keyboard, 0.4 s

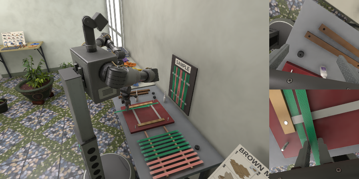R -91 859 1109, 0 100 0, 30 0 -95, 18. L -162 731 1383, 0 100 0, 82 0 57, 110. Base. Camera 908, -1 51 86, 100 3 0

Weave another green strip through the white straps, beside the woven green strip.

R> d12 f9 w3 j2 x1
